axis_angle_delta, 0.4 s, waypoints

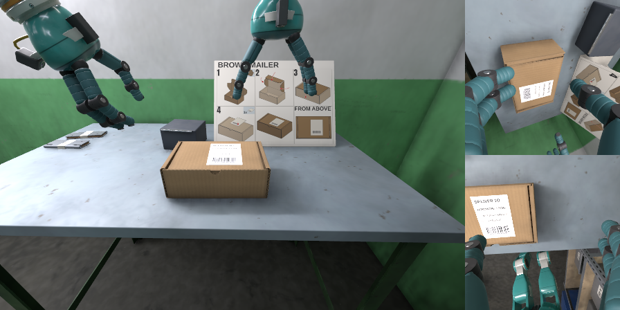R 552 -200 214, -2 -6 -100, -24 -97 6, 126, tips 0 -75 146, 12 74 146, -12 74 147. L 571 79 192, 26 -42 -87, 90 -22 38, 63, tips 0 41 145, 12 -40 146, -12 -39 147. Base. Camera 197 -23 267, 86 -22 -47, -25 -97 0

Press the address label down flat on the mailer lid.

done
